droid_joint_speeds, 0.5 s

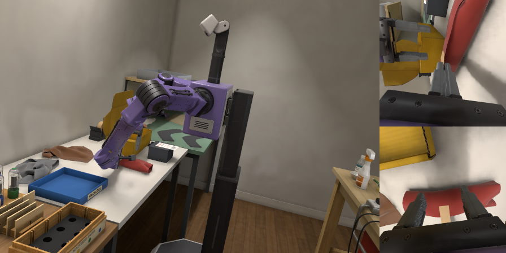R joints 96 -10 71 82 -56 -84 20, 381 149 88, 0 0 -100, -100 -6 0, 66. L joints 121 69 4 104 39 -65 -43, 382 262 67, 16 -94 -29, -2 30 -96, 2. Torso joints 765. Base. Camera -161 1491 554, 19 -96 -22, -96 -23 17

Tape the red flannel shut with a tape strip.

[0.00, 0.00, 0.00, 0.00, 0.00, 0.00, 0.00, 0.30, 0.01, 0.01, -0.01, 0.00, -0.01, -0.01, 0.00, 0.97, 0.000, 0.000, 0.000, 0.000]
